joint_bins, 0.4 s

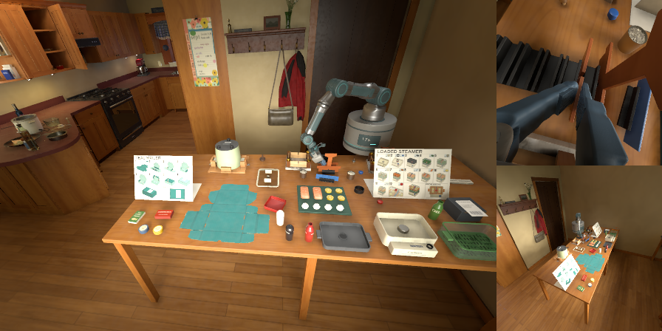R joints 45 68 85 19 59 15, 414 -290 834, -14 55 -82, 97 25 0, 5. Torso joints 318. Base. Camera 1851 -239 1730, -76 -36 -55, -38 92 -7

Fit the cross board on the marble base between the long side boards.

137 103 148 121 134 125 1 128 128 128 128
